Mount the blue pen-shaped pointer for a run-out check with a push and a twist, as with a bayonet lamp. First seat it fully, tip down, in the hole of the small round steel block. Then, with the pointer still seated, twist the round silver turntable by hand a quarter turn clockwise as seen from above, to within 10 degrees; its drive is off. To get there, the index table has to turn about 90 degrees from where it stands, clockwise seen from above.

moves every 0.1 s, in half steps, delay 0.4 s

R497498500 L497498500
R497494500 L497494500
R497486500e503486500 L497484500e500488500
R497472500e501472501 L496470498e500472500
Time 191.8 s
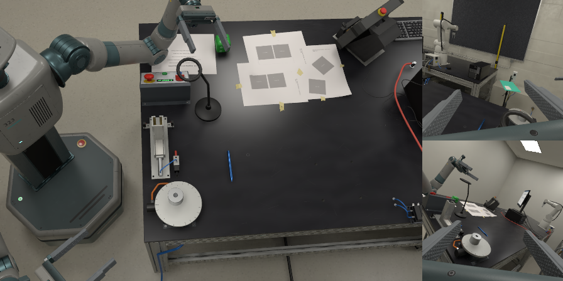C565 R446824309570507571569469435128e356882298 L524803470536507407414465464128e468876521

R497456500e501458501 L496456498e499458499
R496444498e501448499 L494444500e503448500
R497436500e503442494 L496436501e506440503
R497436500e503442494 L497436500e506440503
R497442500e503446497 L497440500e503444503
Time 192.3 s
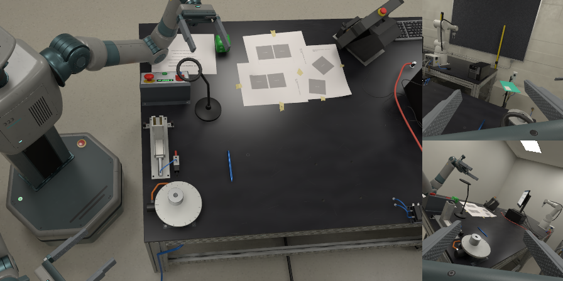C565 R446822309570507571569469435128e356880298 L524801470536507407414465464128e468874522

R496450498e501452501 L497448500e500450500
R496452498e501452501 L497450500e499452499
R496450501e501452501 L497448500e500452497
R496448501e500450500 L497446500e501450499
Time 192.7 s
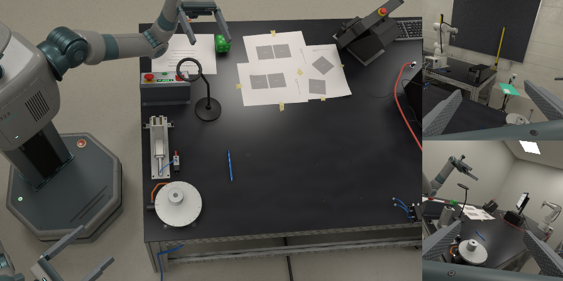C565 R446811309570507571569469435128e356870297 L524791470536507407414465464128e469864522

R497448500e500450500 L496448498e501450499
R497450500e500450500 L496450498e499452499
R497450500e501450501 L496450498e499452499
R497450500e501450501 L496448501e499450499
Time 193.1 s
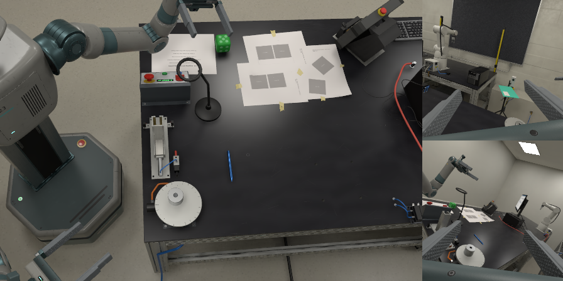C565 R446802309570507571569469435128e356861297 L524782470536507407414465464128e469855522

R497448500e501448501 L496446501e501448499
R496450498e500450503 L496450501e500452497
R496460498e497456506 L497460500e494460494
R496474498e498472504 L496474498e496474496
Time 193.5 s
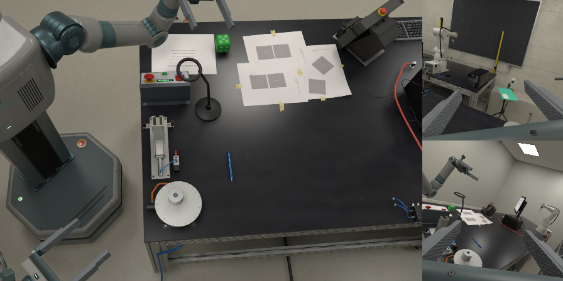C565 R446793309570507571569469435128e356853297 L524773470536507407414465464128e469846522

R497488500
hold
hold
hold
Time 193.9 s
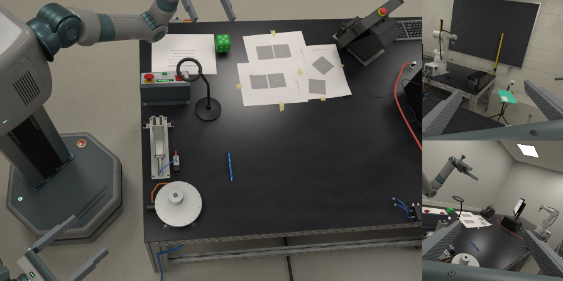C565 R446785309570507571569469435128e356844298 L524765470536507407414465464128e468837522

hold
hold
L502498487501500504500
L508498473501498513500
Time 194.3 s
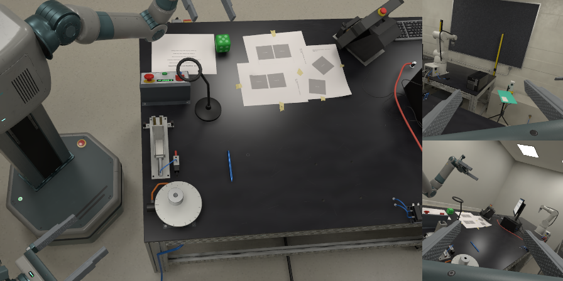C565 R446784309570507571569469435128e356842298 L524763470536507407414465464128e468836521

L515500455504498521500
L520500442504496527500
L524502430506496533500
L527502421505494537500
L529502417506494538500
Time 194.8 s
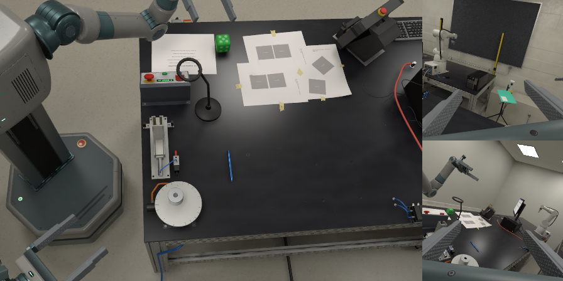C565 R446784309570507571569469435128e356842298 L525764468536509407415463463128e468835522

L529502417505494540500
L529502417505494540500
L527502416505494540500
L527502416505494540500
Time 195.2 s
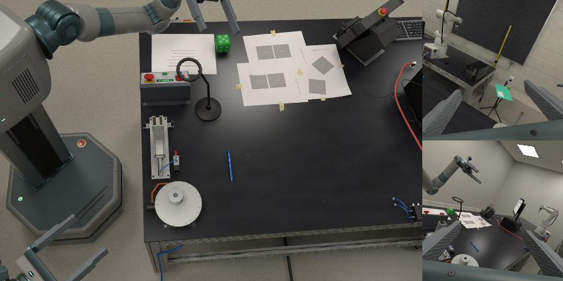C565 R446784309570507571569469435128e356842298 L530764456536519408424448460128e471829525

L527500416505494540500
L526500420506494538500e539396509
L524500424506494536500e537392506
L523500434504496533500e533404499
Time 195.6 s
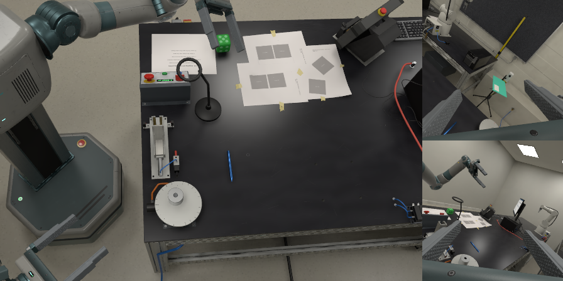C565 R446784309570507571569469435128e356842298 L535765441532531411441433455128e477816529

L520500442502496528500e534432481
L517498451502496526500e542474454
L514498456501496521500e544498442
L511498462502496517500
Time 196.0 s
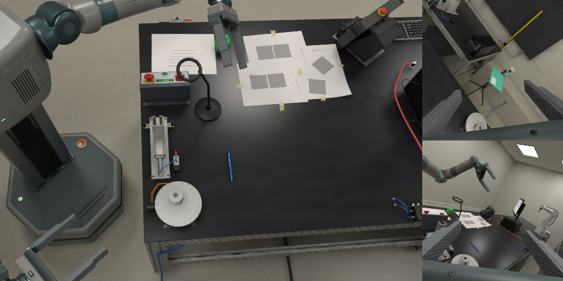C565 R446784309570507571569469435128e356842298 L541766426526542413460423451128e484797532

L505496476501498510500
hold
hold
hold
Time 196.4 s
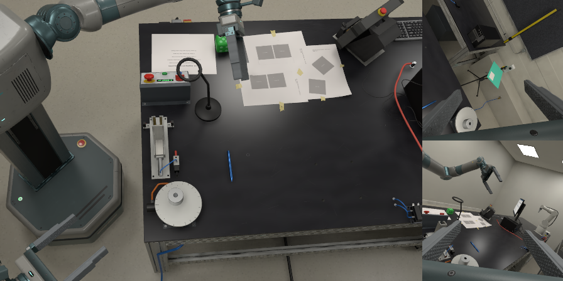C565 R446784309570507571569469435128e356842298 L544767417520548415475418448128e491789526

hold
hold
hold
L493496498
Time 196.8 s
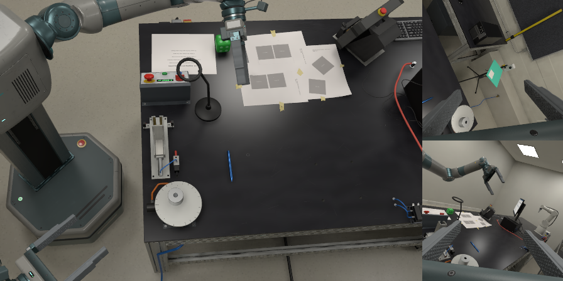C565 R446784309570507571569469435128e356842298 L546767414519549415479418447128e494789522

hold
hold
hold
hold
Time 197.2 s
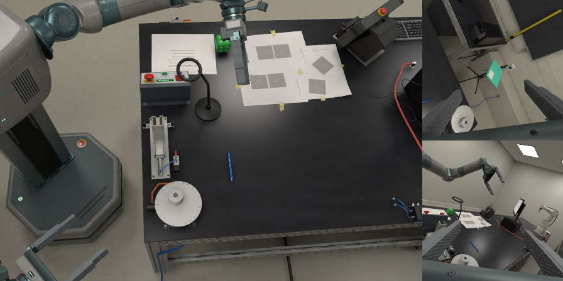C565 R446784309570507571569469435128e356842298 L546767414519549415479417448128e494789522

L496498498
L496500496
L495504491501502499500
L495510486503504497500e507504487
L495516480503508497500e509500486
L496524476504510496500e509500486
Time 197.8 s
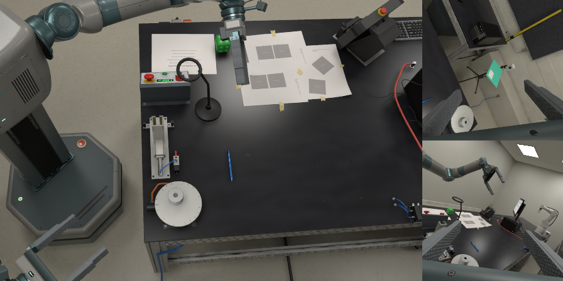C565 R446784309570507571569469435128e356842298 L545767414519549415479417448128e494789522

L496530470504510496500e509500486
L497536465504512493500e510502482
L494540459504512493500e512502480
L491546456507514493500e513504476
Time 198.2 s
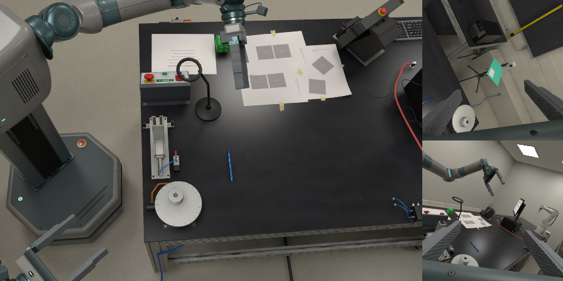C565 R446784309570507571569469435128e356842298 L545769411517550415476419447128e494789521

L491552453509516492500e515500475
L491556450507518490500e515498475
L490562449509520489500e516500471
L486568447509520489500e516498471
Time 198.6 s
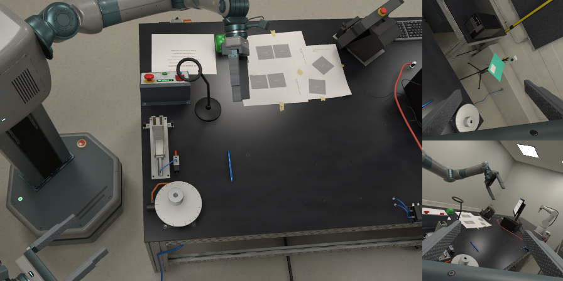C565 R446784309570507571569469435128e356842298 L545776405513552416469421447128e496789519

L486572447510522487500e516496471
L486576447510522487500e516492471
L486580450512522486500e518494466
L483586453512524486500e516492468
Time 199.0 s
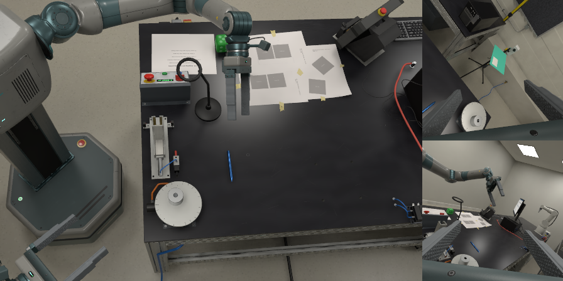C565 R446784309570507571569469435128e356842298 L544787396506556418459426447128e498789515

L483588456513524485500e518492464
L484590463512524483500e518488464
L484594469513524482500e515488469
L485596476513524482500e516486465
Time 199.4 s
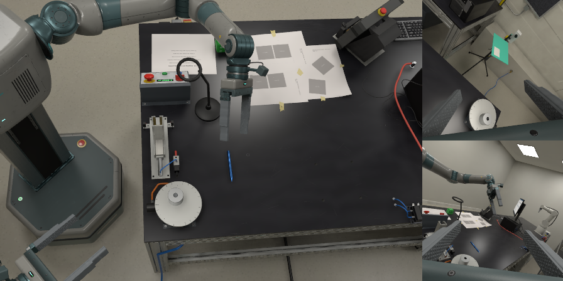C565 R446784309570507571569469435128e356842298 L541801386499561421446433449128e501788510

L486594480513524482500e516482465
L489594488515524481500e515482466
L493594496515524481500e515480466
L496592504515524481500e513482468
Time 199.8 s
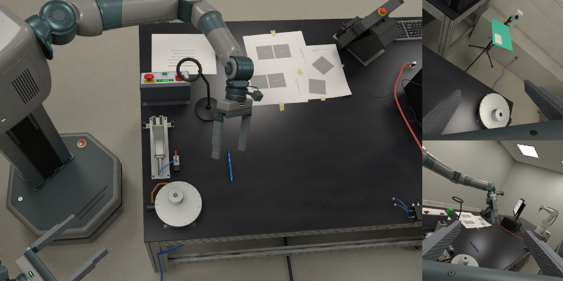C565 R446784309570507571569469435128e356842298 L539818380494567426432443453128e503786505

L498588513515522481500e512478472
L502586520517522481500e512478469
R496498501 L505582526517522481500e512474469
L509576530517522481500e511476471
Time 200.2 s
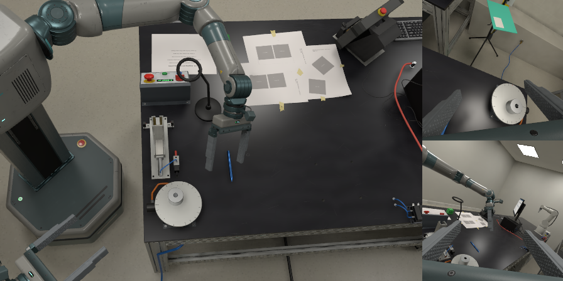C565 R446784309570507571569469435128e356842298 L538836377491574434419456461128e506782500

L510570537515520481500e508478479
L515564541515518481500e508478479
L516560546516518482500e506476480
L519552546516518482500e506478480
